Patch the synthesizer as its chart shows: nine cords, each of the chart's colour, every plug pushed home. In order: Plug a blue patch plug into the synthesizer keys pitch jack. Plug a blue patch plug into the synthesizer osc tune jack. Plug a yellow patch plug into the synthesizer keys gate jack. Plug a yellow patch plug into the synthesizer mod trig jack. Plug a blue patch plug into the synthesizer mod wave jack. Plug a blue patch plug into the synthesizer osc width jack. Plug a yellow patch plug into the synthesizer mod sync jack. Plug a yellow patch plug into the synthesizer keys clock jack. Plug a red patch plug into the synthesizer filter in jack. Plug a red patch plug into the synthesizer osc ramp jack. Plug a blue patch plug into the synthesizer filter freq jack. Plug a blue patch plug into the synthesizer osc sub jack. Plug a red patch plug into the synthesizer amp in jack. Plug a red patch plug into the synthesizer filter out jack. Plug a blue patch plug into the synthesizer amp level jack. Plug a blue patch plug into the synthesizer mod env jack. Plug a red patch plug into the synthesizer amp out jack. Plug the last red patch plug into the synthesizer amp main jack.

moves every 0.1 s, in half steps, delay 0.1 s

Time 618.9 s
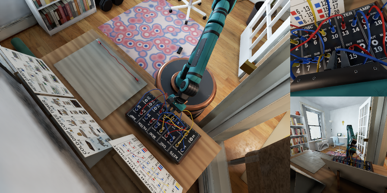C563 R549759343456580460432500574012

hold
hold
R501512501
R501504501
R501498501
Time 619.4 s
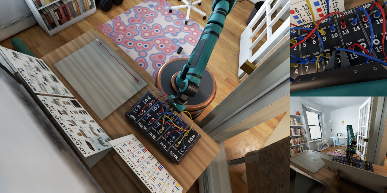C563 R549759343456580459432500574012

R501496501
hold
hold
hold
R501496501500500500510
R501496501500500500506
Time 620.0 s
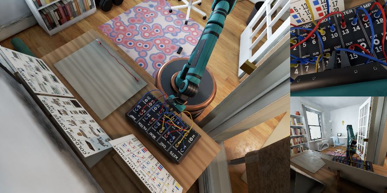C563 R549759343457581460432500574021

hold
hold
R500496503
R505488507
R510476512
R521452519497502500500
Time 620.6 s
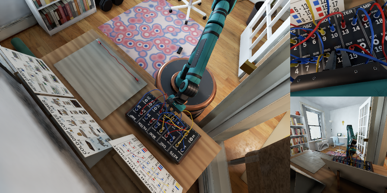C563 R549758344457581460432500574018

R527424524494502500500
R524388522487504499500
R515358516482506500503
R505342515477512496500
R492344525480518490500
